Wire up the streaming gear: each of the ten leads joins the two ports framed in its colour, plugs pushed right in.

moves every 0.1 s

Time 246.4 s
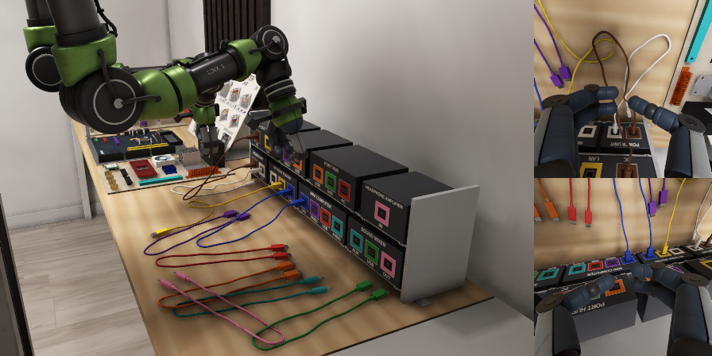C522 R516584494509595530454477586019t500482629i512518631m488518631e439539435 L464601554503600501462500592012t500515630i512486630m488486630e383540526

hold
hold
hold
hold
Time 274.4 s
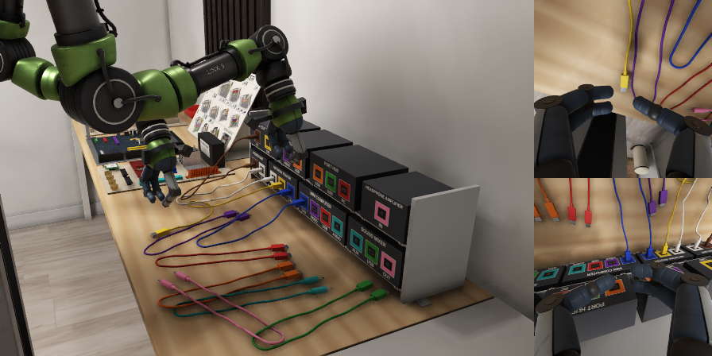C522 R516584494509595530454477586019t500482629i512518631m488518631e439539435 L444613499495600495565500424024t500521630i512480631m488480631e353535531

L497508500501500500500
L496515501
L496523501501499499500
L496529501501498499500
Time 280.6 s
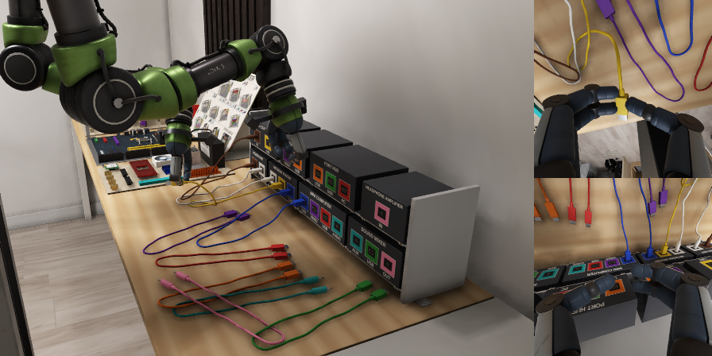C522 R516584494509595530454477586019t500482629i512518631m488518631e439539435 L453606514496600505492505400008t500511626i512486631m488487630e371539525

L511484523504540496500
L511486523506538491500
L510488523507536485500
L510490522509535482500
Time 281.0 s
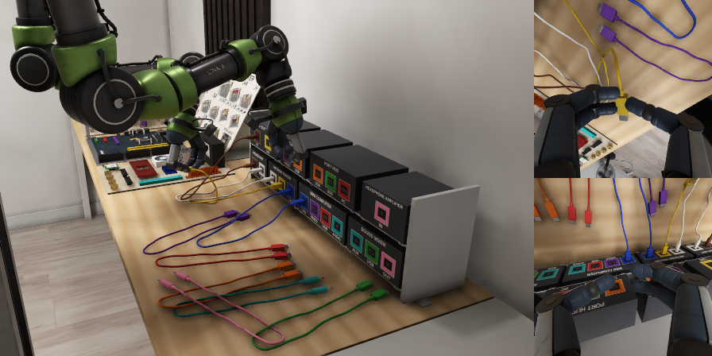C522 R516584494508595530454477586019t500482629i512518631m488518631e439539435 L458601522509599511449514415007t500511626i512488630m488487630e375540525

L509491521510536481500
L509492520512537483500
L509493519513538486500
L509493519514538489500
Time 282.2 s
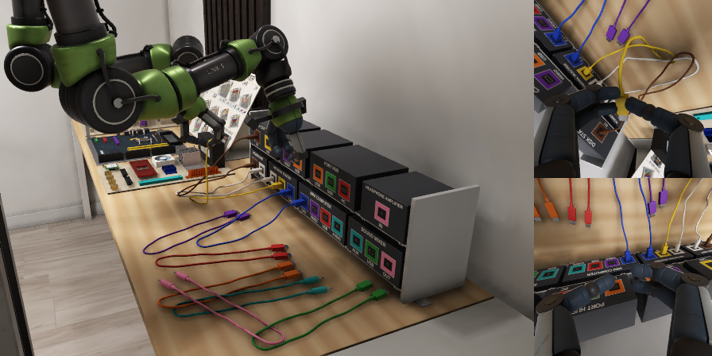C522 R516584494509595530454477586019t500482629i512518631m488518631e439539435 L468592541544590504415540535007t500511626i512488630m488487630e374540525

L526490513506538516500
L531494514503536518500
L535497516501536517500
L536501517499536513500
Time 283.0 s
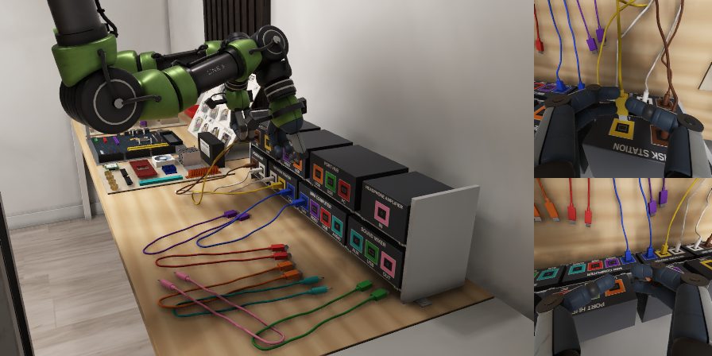C522 R516584494509595530454477586019t500482629i512518631m488518631e439539435 L489593551512598484466519592007t500511626i512488630m488487630e403537529

L512509506500505499500
hold
L501501500
hold
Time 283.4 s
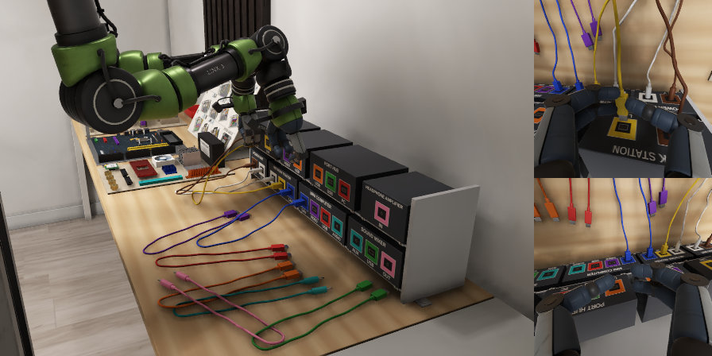C522 R516584494509595530454477586019t500482629i512518631m488518631e439539435 L493596553512598483471519594007t500511626i512488630m488487630e406537530

hold
hold
L502500501499502500500
L505500502498504501500
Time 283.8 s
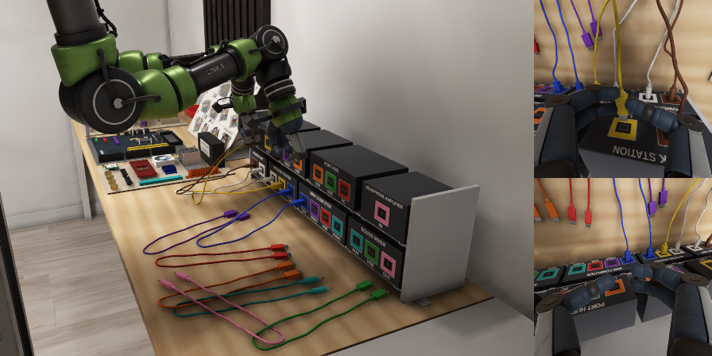C522 R516584494509595530454477586019t500482629i512518631m488518631e439539435 L492596553512598484471519594007t500511626i512488630m488487630e406537530

L508500504497505501500
L509500504497504501500
L508499503
L506499502499501501500
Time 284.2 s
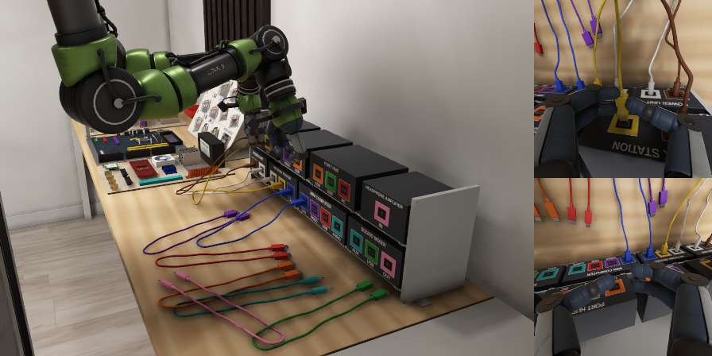C522 R516584494509595530454477586019t500482629i512518631m488518631e439539435 L496596554510597479475522594007t500511626i512488630m488487630e410536532

L505499502
L505499502
L505500503
L505499503
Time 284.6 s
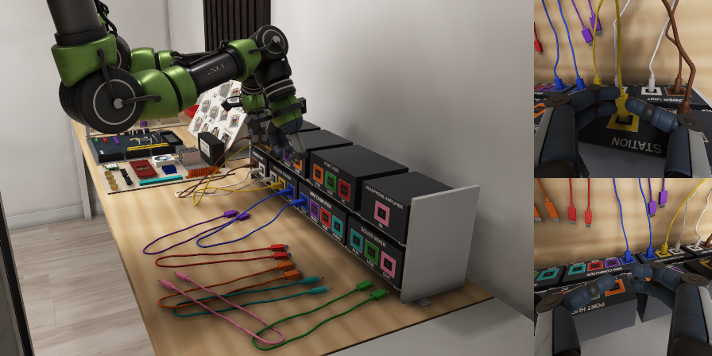C522 R516584494509595530454477586019t500482629i512518631m488518631e439539435 L498596555509597479476523594007t500511626i512488630m488487630e412535532

L504499502
hold
hold
hold
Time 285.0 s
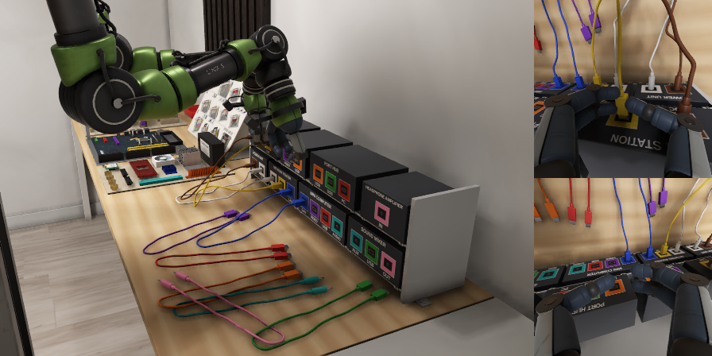C522 R516584494509595530454477586019t500482629i512518631m488518631e439539435 L498596556509597479476523594007t500511626i512488630m488487630e413534532

L502499501t500488493i500512494m500513493
L503498501t500481486i500517489m500519488
L506498502t500481485i500518488
L507498503
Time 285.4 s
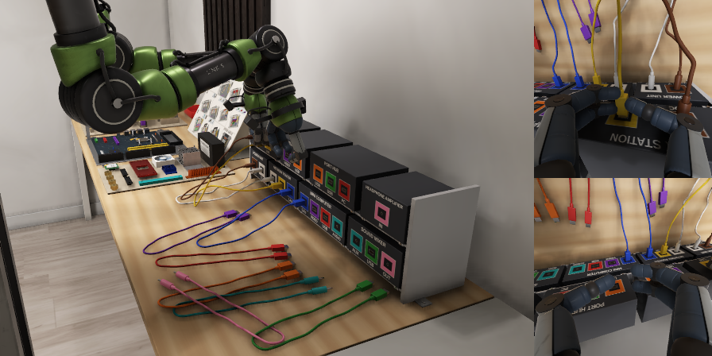C522 R516584494509595530454477586019t500482629i512518631m488518631e439539435 L499596556509597479475523594006t500511626i512489630m488487630e414534533

L509497504t500481485m500519488
L510497504
L511497504
L512496505
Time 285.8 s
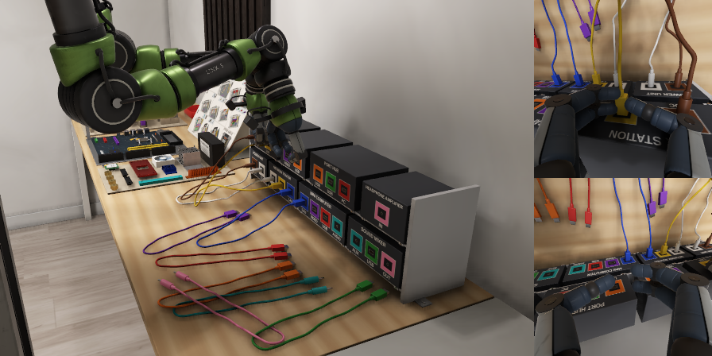C522 R515584494509595530454477586019t500482629i512518631m488518631e439539435 L500596556508597479475523594006t500511626i512488630m488487630e416533533

L514495506
L516495507
hold
L516495507
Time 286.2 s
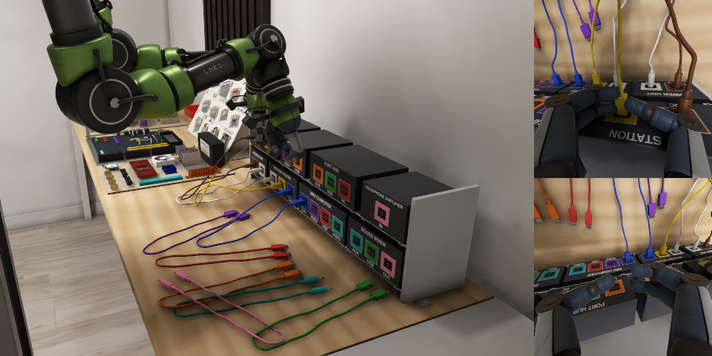C522 R515583494509595531454477586019t500482629i512518631m488518631e439539435 L500596557508597479475523594006t500510626i512488630m488487630e417533533

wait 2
L507498502
L500500499i500518489
L499501498t500487491i500512493m500514492
Lt500499499i500501498m500503497
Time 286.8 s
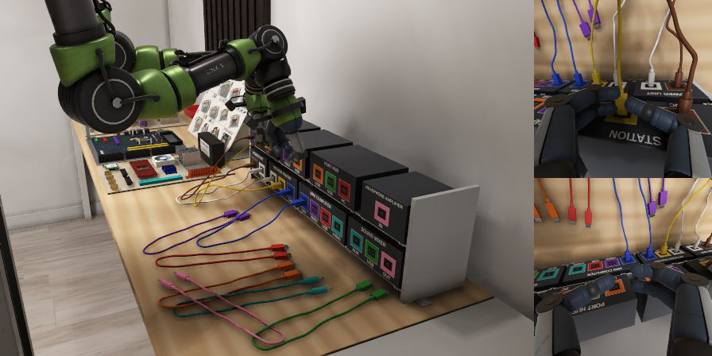C522 R516584494509595530454477586019t500482629i512518631m488518631e439539435 L500596556510597479475522594006t500510626i512488630m488487630e415534533

Lt500509504i500493501m500495500
L500500499t500511504i500492501m500494500
Lt500511504i500491502m500493501
Lt500508502i500495501m500496500
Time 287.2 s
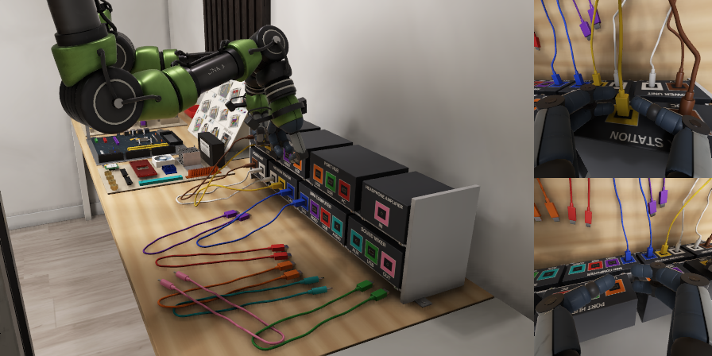C522 R516584494509595530454477586019t500482629i512518631m488518631e439539435 L500596556510597479475523594021t500520629i512481630m488481630e415534533

Li500499500m500499500
L498497500i500501500
L496489499
L491481496501500500500i500500501
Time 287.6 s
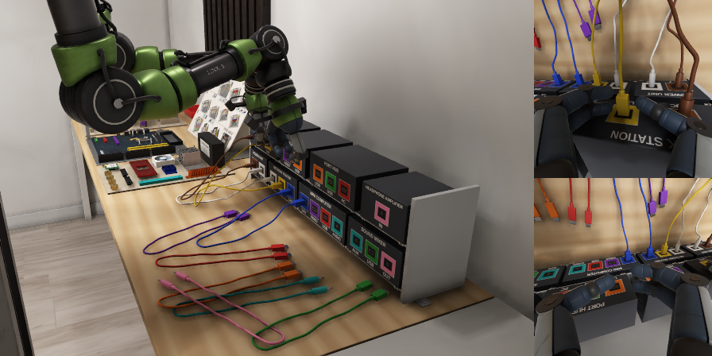C522 R516584494509595530454477586019t500482629i512518631m488518631e439539435 L500596556510597479475523594027t500524630i512480631m488480630e414534533

L480479487503495499500t500499500i500499500
L467483477506490498500t500498499
L456490469509484498500t500497499
L451497465510481498500
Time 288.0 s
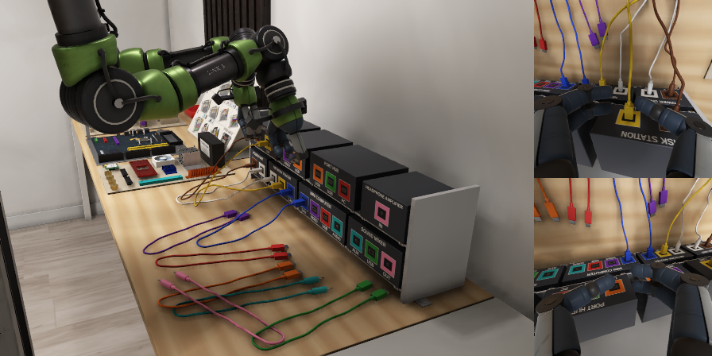C522 R516584494508595530454477586019t500482629i512518631m488518631e439539435 L491590550513598486467517593026t500523630i512479631m488480630e404537529

L453505466510481499500
L459511471509483499500
L472518480507487500500
L484520488505491500500
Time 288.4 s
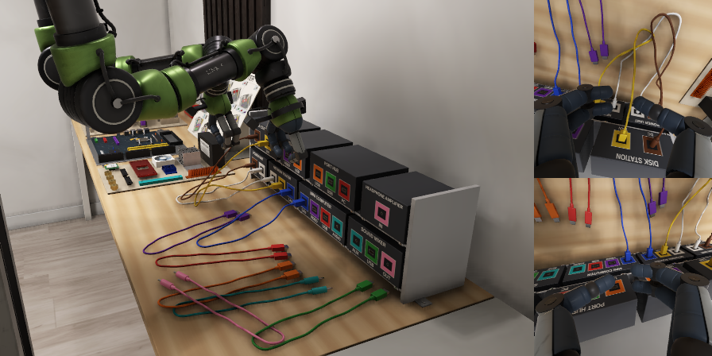C522 R516584494509595530454477586019t500482629i512518631m488518631e439539435 L477592540516599501448508585025t500522629i512479631m488480630e391539526

L493516495
hold
hold
hold
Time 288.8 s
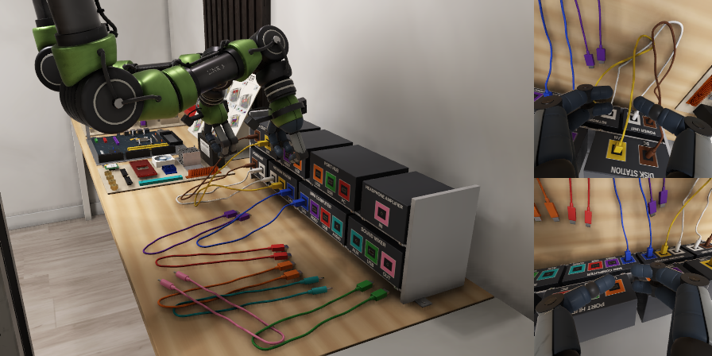C522 R516584494509595530454477586019t500482629i512518631m488518631e439539435 L475597539516599504445506583025t500522629i512479631m488480630e390540525

hold
B500496500
B500484500
B500468500
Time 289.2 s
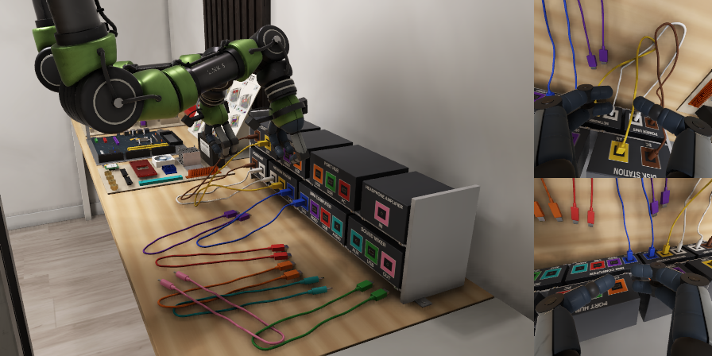C522 R516584493509595530454477586019t500482629i512518631m488518631e440539433 L476597538516599503445507583025t500522629i512479631m488480630e391540523

B500457499
B499453499
B499457499
B500469500
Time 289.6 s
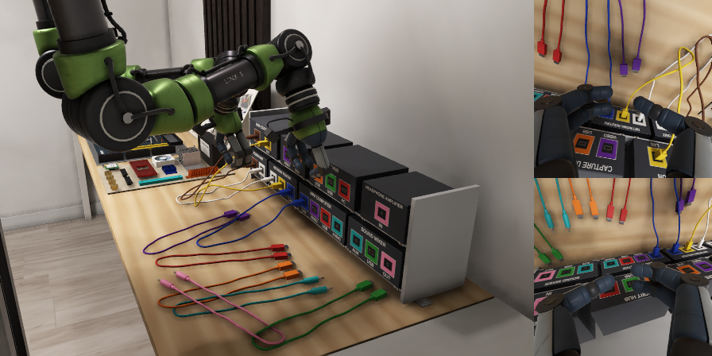C522 R526584471508595531455476586019t500482629i512518631m488518631e448539416 L486596516515599504445505583025t500521629i512479631m488480630e399540506

B500486500
hold
hold
hold
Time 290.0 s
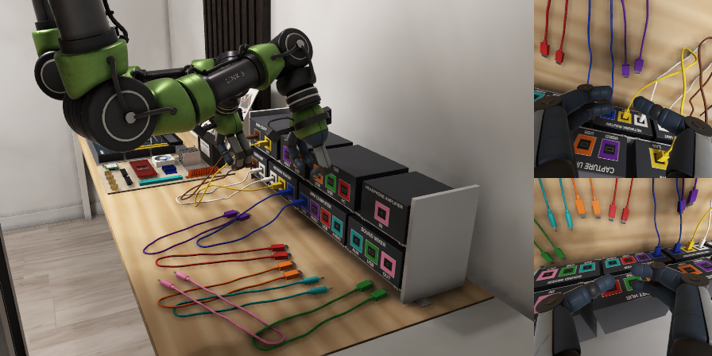C522 R526584472509595530454477586019t500482629i512518631m488518631e449539413 L485597517516599503445506583025t500521629i512479631m488480630e400540503

hold
hold
hold
hold
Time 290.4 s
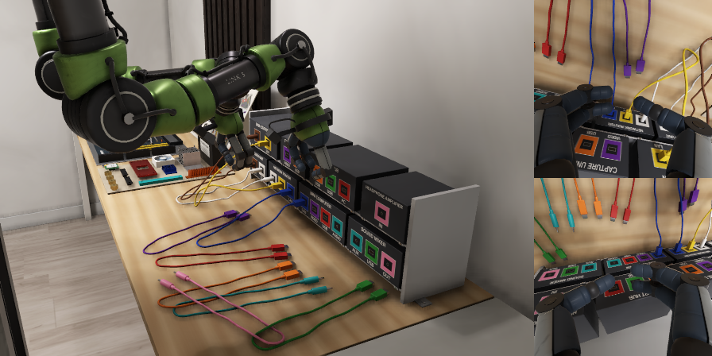C522 R526584471508595531455476586019t500482629i512518631m488518631e449539413 L486597515516599504445506583025t500521629i512479631m488480630e400540503

hold
L498500502
hold
hold
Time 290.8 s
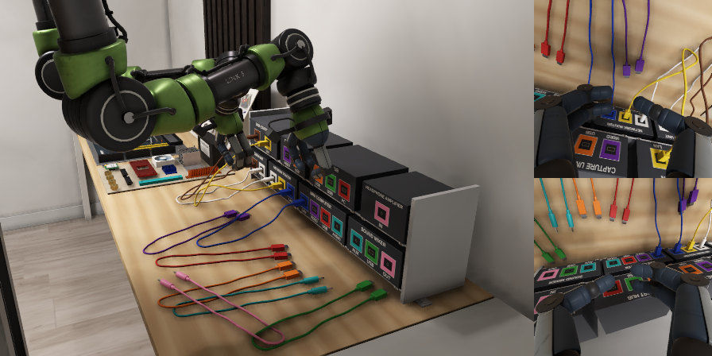C522 R526584472509595530455477586019t500482629i512518631m488518631e449539412 L485597516516599503445506583025t500521629i512479631m488480630e400540503

hold
R500501499 L500501499
R499508499e501508500 L499507499e501508500
R499516500e501517500 L499516500e501517500
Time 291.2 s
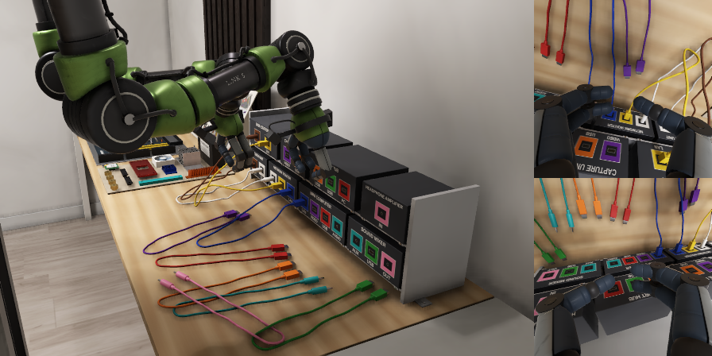C522 R526585471509595530455477586019t500482629i512518631m488518631e449539413 L486597516516599503445506583025t500521629i512479631m488480630e400540503

R499524500e500524500 L499524500e501524500
R499526500e500526500 L499527500e501526500
R499523500e501526501 L499524500e501526500
R499516499e501519501 L499516500e500519500
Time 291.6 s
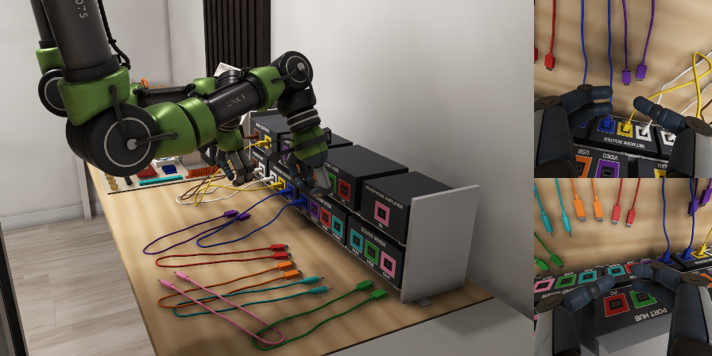C522 R526594471509595530455477586019t500482629i512518631m488518631e449548412 L486607516516599503445506583025t500521629i512479631m488480630e400548503

hold
R499501500
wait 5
L499499499
hold
hold
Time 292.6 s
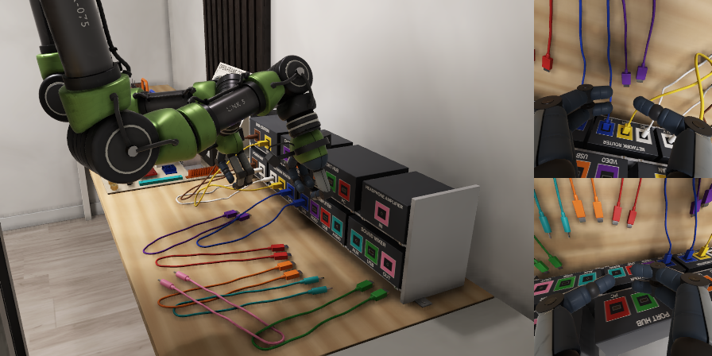C522 R526595471509595530455477586019t500482629i512518631m488518631e449550413 L486608516516599503445506583025t500521629i512479631m488480630e400551503

R491501507499499500500t500495501i500504500m500504500 L489497504502501498500
R482502517i500505500 L478495508504502496500
R469504531497497500500m500504500 L460496515507503491500
R458506541495495500500t500498500 L447497520510504487500
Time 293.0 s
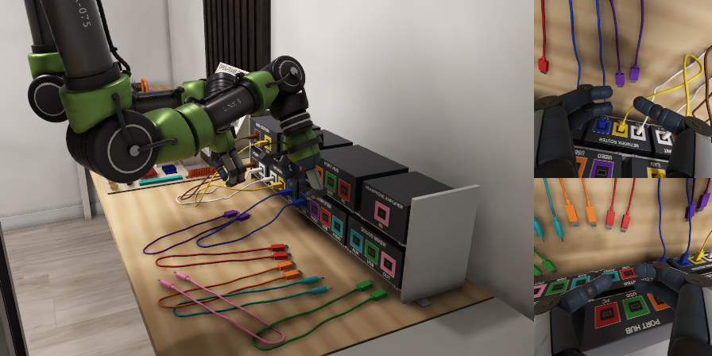C522 R521596476508595529453478586027t500477630i512522631m488521631e449550413 L480607518520598507447505585025t500521629i512479631m488480630e391551503

R451507549493493499500 L436499524513506483500
R447508552492492499500 L433499525514507481500
R446508554492492499500 L436500524513507481500
R447508553492492499500 L443500521511506483500
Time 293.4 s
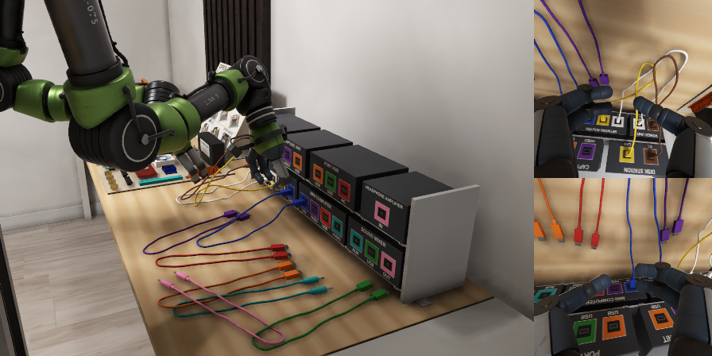C522 R504599493507598521446486583029t500476630i512523631m488522631e448549421 L458607527540589519454502589025t500521629i512479631m488480630e359545505

R451508549493492499500 L453500517508504487500
R456507544495493500500 L464500513506503492500
R464505535497495500500 L478499507
R473504526498497500500 L490499503502501498500
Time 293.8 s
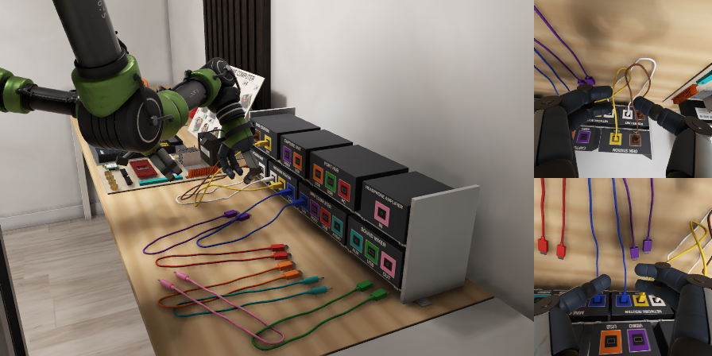C522 R488602509507599514439493579029t500476630i512523631m488522631e448546433 L445607532552582524458500591025t500521629i512479631m488480630e341536504

R484502515
hold
L500500498
hold
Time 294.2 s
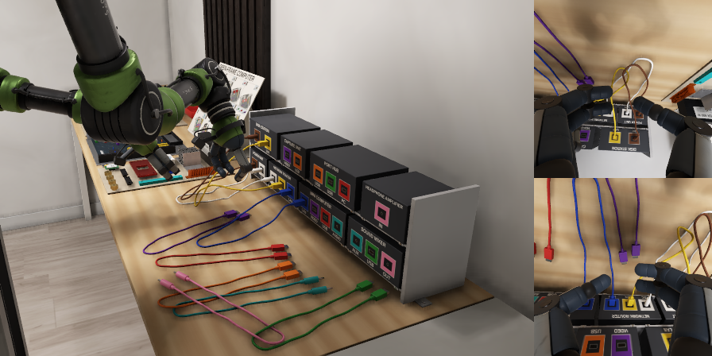C522 R484602513507599513438494578029t500476630i512523631m488522631e447545436 L444606533552582524458500591025t500521629i512479631m488480630e340536504

hold
hold
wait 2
R500500498
R500500497
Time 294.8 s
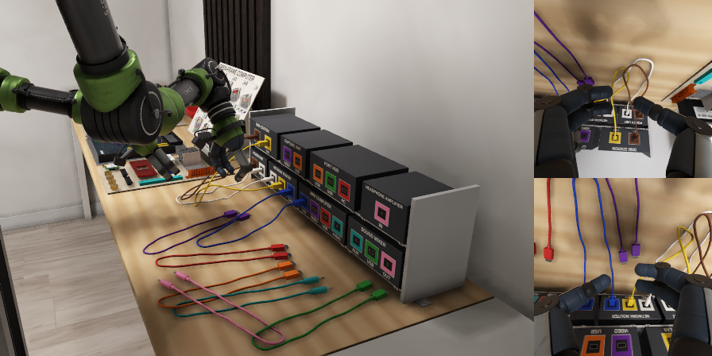C522 R484602513507599513438494578029t500476630i512523631m488522631e447545436 L444607533552582524458500591025t500521629i512479631m488480630e340536504

hold
hold
hold
B500501500
B501508500
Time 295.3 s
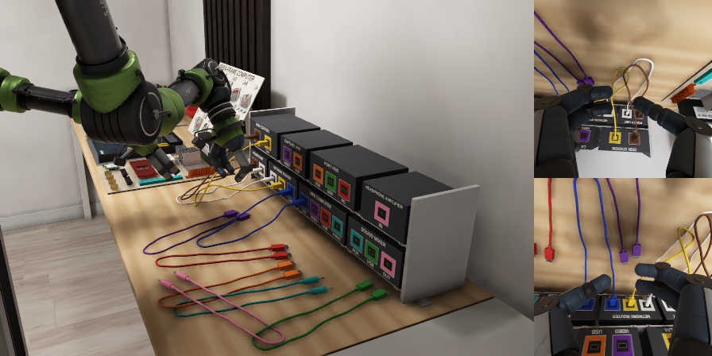C522 R484602513507599513438494578029t500476630i512523631m488522631e447545436 L444607533552582524458500591025t500521629i512479631m488480630e340536504

B501519500
B501526500
B501523500
hold
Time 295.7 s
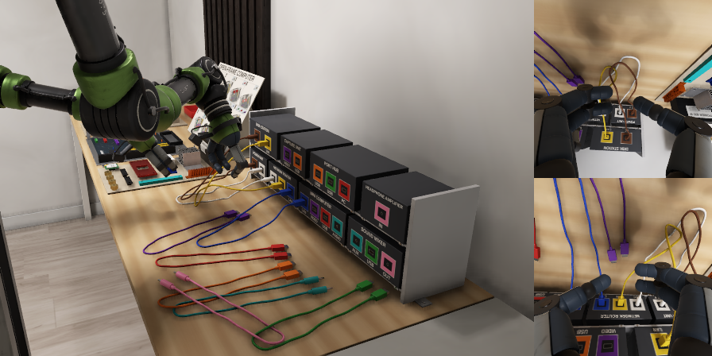C522 R481602521507599513438494578029t500476630i512523631m488522631e444545444 L441607541552582524458500591025t500521629i512479631m488480630e337536512

hold
hold
hold
hold
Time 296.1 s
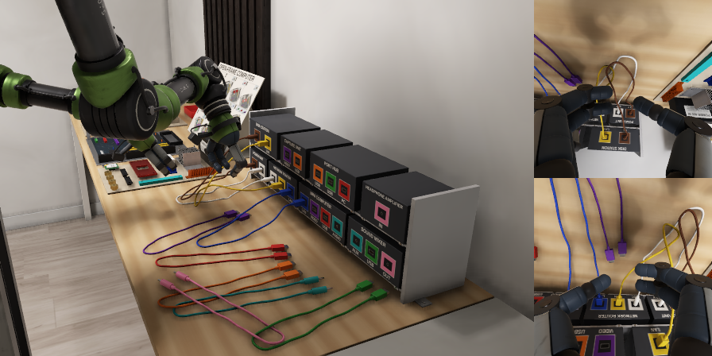C522 R481602520507599514438493578029t500476630i512523631m488522631e444545444 L442606540552582524458499591025t500521629i512479631m488480630e337536514

hold
hold
hold
R500499499
